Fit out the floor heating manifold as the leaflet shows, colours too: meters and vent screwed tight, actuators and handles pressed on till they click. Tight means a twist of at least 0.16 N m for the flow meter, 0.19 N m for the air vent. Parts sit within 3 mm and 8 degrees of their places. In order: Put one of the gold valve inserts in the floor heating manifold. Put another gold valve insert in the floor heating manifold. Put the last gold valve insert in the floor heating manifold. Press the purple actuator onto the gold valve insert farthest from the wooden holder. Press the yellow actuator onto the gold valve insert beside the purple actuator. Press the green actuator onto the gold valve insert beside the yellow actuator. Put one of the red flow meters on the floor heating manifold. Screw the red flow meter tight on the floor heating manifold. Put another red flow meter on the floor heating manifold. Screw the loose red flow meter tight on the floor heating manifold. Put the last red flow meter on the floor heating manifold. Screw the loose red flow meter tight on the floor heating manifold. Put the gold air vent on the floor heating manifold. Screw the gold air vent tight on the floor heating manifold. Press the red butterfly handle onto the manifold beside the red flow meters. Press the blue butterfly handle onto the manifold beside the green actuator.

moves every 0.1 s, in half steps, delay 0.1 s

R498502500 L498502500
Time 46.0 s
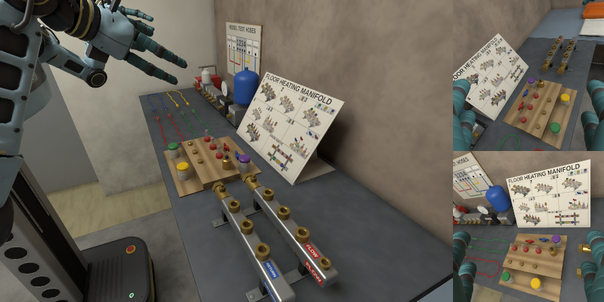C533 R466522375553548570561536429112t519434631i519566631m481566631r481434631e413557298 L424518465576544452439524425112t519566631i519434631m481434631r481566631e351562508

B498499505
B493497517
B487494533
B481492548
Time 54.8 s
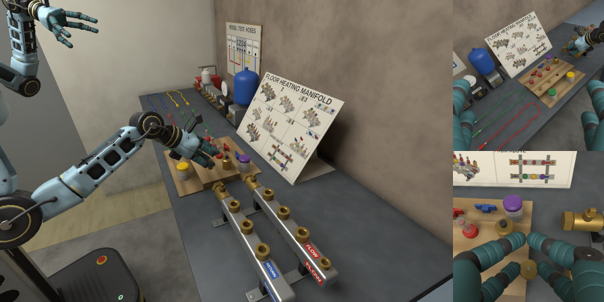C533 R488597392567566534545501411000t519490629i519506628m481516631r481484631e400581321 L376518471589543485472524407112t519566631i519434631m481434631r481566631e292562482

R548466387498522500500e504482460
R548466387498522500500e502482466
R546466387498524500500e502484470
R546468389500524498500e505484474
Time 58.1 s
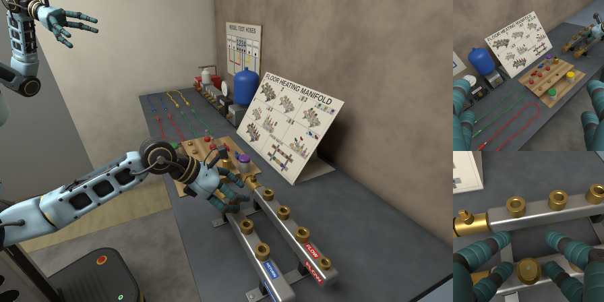C533 R505601354573567515521499402033t519475631i519524631m481525631r481475631e398577311 L376518471589544485472524407112t519566631i519434631m481434631r481566631e292562482

R493446514502496500500
R482446537502490500500
R470466568500484498500e510498505
R459492594500480498500e507504512
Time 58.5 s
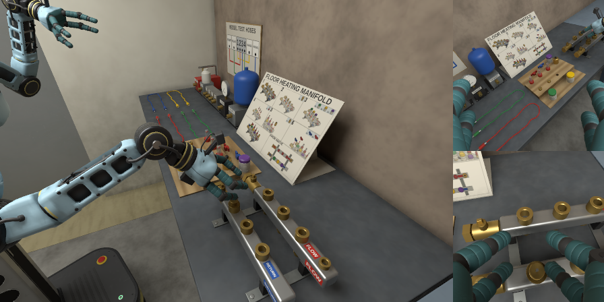C533 R503592358573566518524500403034t519475631i519525631m481525631r481475631e400577311 L376518471589544485472524407112t519566631i519434631m481434631r481566631e292562482

R452514611500476500500
R448522617502474500500
R446524619502472500500
R444524619502472500500e504512532
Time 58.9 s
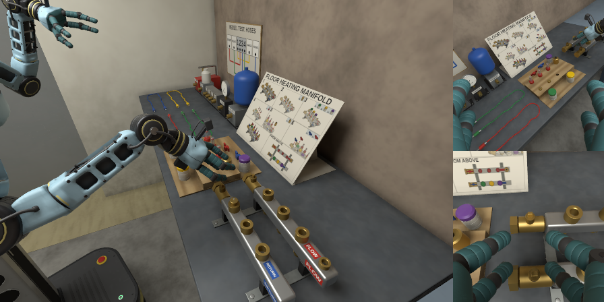C533 R495594377570566527537499407034t519475631i519525631m481525631r481475631e400578314 L376518471589544485472524407112t519566631i519434631m481434631r481566631e292562482

R444524621502470500500e508512534
R446526621502470500500e510512538
R446526621502472500500e510514544
R446526619502472500500
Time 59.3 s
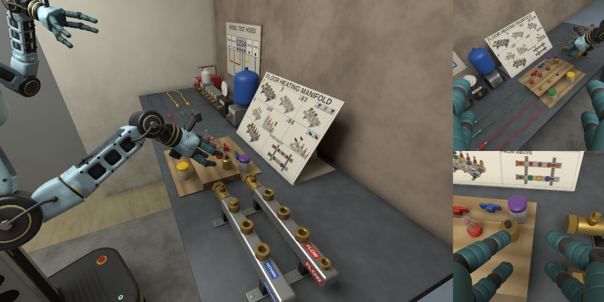C533 R486598399564566539552499415034t519475631i519525631m481525631r481475631e401580320 L376518471589544485473524407112t519566631i519434631m481434631r481566631e292562482

R444524619502472500500
R444526619502472500500
R446524619502472500500
R448524617502472500500e513504559
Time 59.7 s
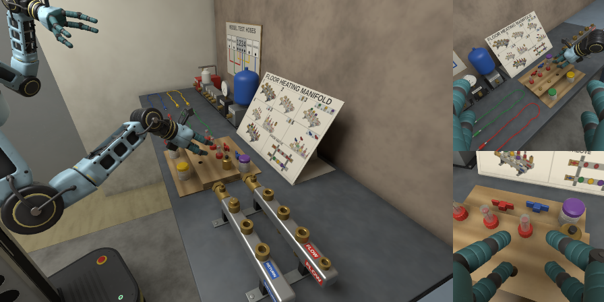C533 R477602420558565549565500424034t519475631i519525631m481525631r481475631e403583330 L376518471589544485473524407112t519566631i519434631m481434631r481566631e292562482

R453522605500474500500e515500553
R460518584500478500500
R473514556
R486508529502492500500
